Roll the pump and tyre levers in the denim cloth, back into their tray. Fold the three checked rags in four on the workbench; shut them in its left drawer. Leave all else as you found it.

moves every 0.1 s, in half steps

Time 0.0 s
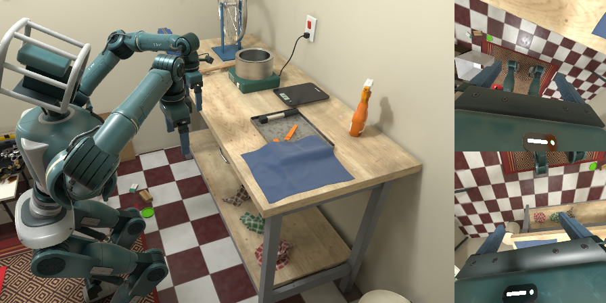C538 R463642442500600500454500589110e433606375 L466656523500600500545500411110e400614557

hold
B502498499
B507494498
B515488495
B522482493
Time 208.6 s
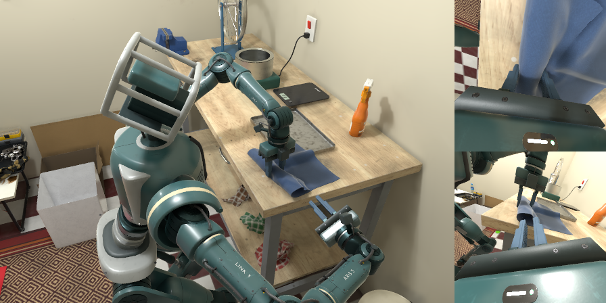C538 R560684426457500590579451537014e526670329 L537693466500600500587500549041e494624526

R500500500500500500540 L499498499497500506500
R500500500500500500538 L497496497494500511500
L496494496491502514500
L496492493491502517500
L496490493490502518500
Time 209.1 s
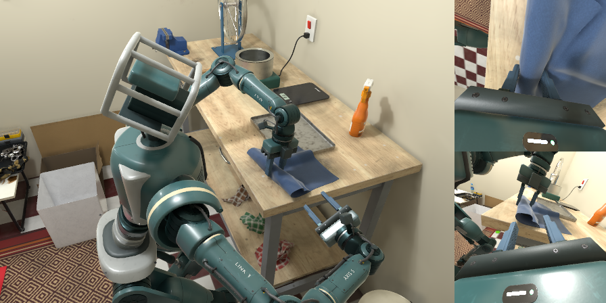C538 R560684426457500590579451537053e526670329 L536691465489599494587513548041e496627526

L495492491490502518500
L493496493491502520497
L493496493491502520500
L494496494490502521497
L494496494488502520500
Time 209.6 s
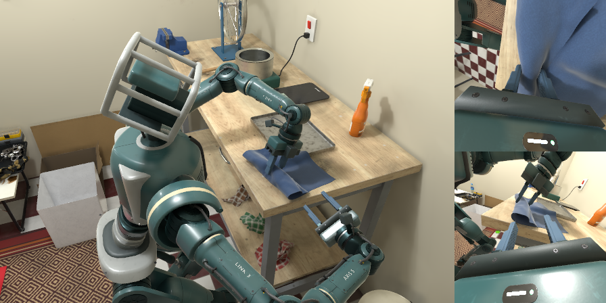C538 R560683426457500590579451537055e526670329 L535690463468593484583536543034e499633525

L493496493488502520497
L495494491491502520500
L495496491491502520497
R497502497501500499500 L493496493490502521500
R493502496 L494496494490502521497
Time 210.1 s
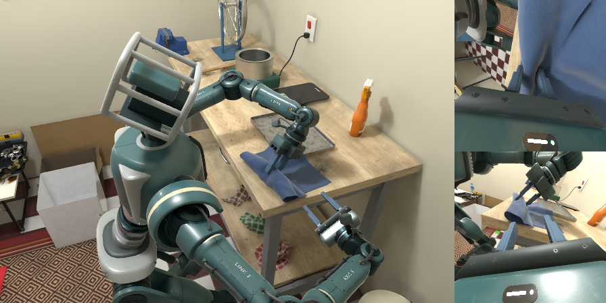C538 R560684425457499591579450537055e526670329 L533688461451584476575555537026e502639523

R486502491502500496500 L496496493491502520500
R480504488502502496500 L496496493491502520497e509514486
R479506487502502496500 L494498494491502520500
R478506488503500494500 L494498494491502520497
R478506488503500494500 L494498494490502521500
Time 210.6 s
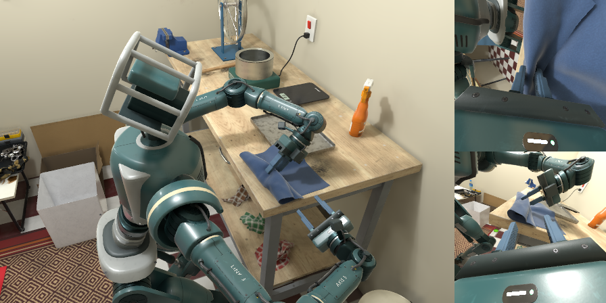C538 R554685422458499591577446535055e522669325 L532687459435570470563571530020e505644519

R479506487502500496500 L496498493491502520497
R480506488502500496500 L497498494491502517500
R482504490502500496500 L496498496491502517497
R487502493 L497498497495500513500
R493502496500500497500 L497500497497500506497
